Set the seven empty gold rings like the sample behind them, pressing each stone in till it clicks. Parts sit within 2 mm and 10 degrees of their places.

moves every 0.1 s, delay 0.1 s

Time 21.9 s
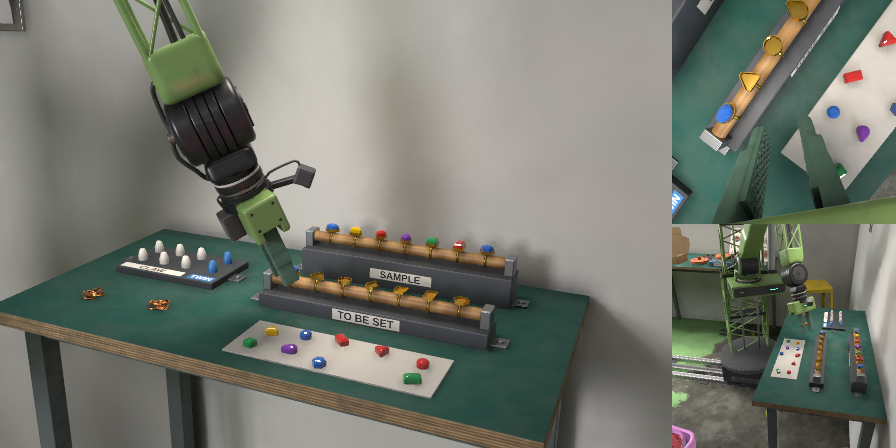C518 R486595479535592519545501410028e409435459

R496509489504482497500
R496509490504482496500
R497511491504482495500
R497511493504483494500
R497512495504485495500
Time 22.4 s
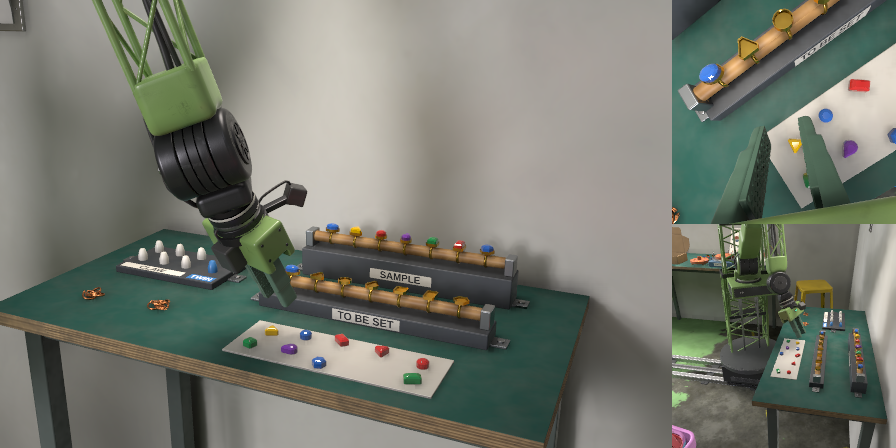C518 R484600474532588536572503430028e415439448

R498511498504487495500
R499508499503490496500
R499506500502495498500
R499504501501498499500
hold
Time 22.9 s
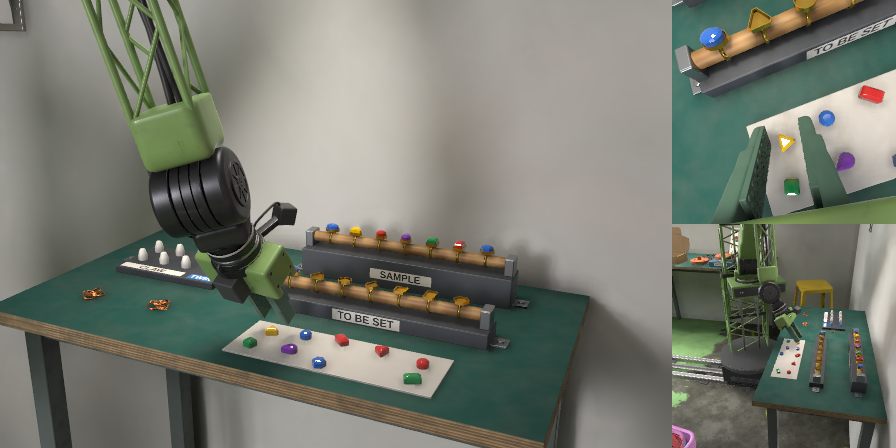C518 R483605472530583548585500447028e421445442

hold
hold
R500503500
R500505501
R500507501
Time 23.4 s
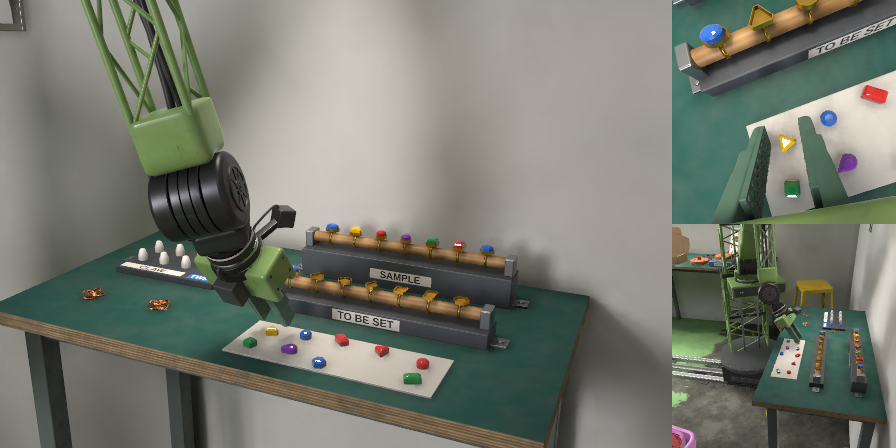C518 R483605472530582548585500447028e421446442

R500506500
R500505499
R500503500
hold
hold
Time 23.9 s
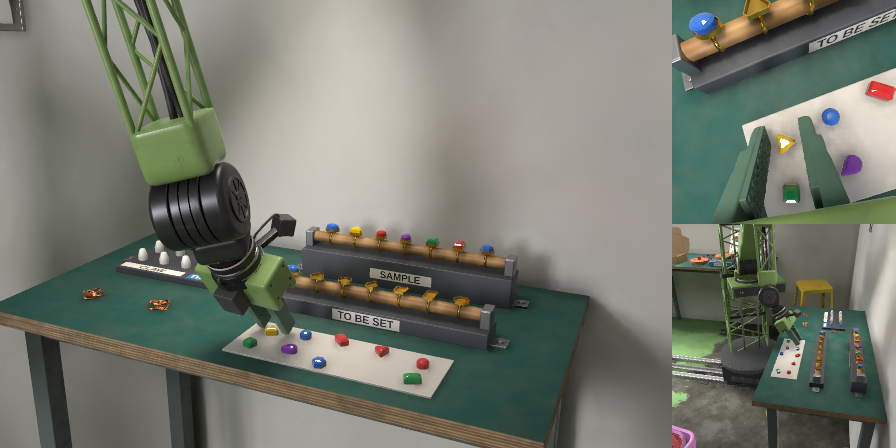C518 R483608473530582548585500447028e423448442

R500500500500500500472
hold
hold
hold
hold
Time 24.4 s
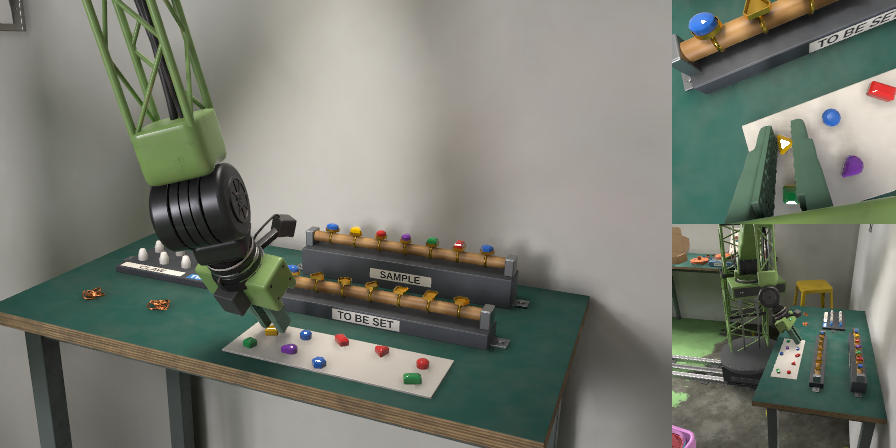C518 R483608473530582548585500447015e423448442

hold
R500499500
R500493500499501500500
R502486501499502500500
R507477508499507499500
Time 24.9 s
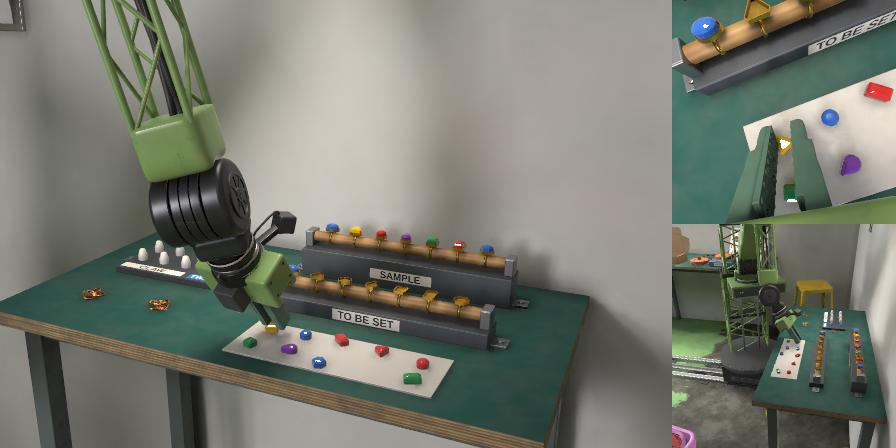C518 R483606473530583547584500446015e422447442

R514471515499512498500
R519469525499515498500
R525473530500516498500
R527482534501515499500
R526488532501514500500
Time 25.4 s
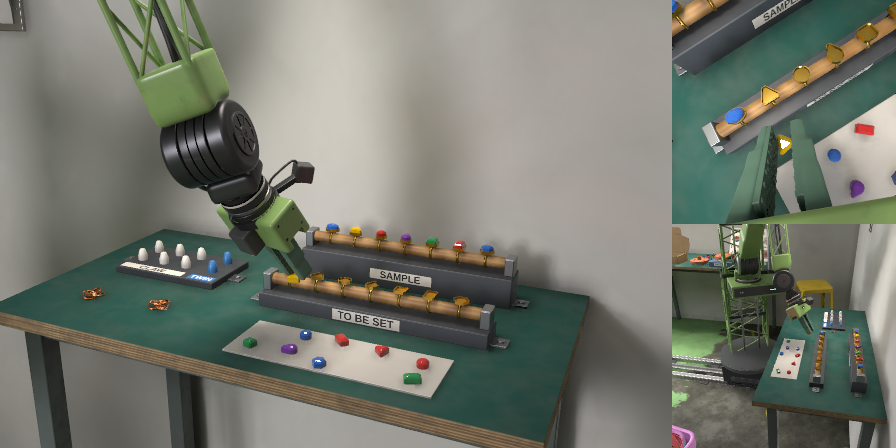C518 R492592484542582538569498428015e413438452

R519499523501511501500
R511507513501508501500
R505509504501504501500
R501506501
R500502500500500500500
